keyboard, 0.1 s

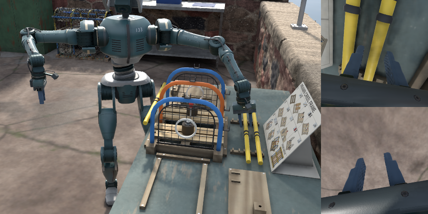R -595 705 1548, 0 100 -2, 16 -2 -99, 34. L 448 793 1481, 20 98 -4, -96 21 19, 37. Base. Camera 826, 1 43 90, 100 -2 0

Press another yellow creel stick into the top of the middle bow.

L> d1 f4
